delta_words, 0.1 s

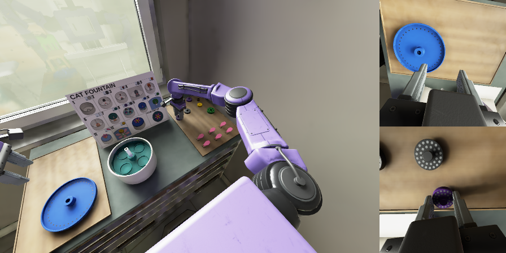R -70 578 578, 1 100 0, 68 0 -73, 38. L -550 415 154, 0 100 0, -51 0 86, 58. Base. Head -32 50. Camera 612, 0 77 64, 100 0 0

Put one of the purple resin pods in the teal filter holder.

R near 1 L right 0 tipaway 0 B500500500 E500500
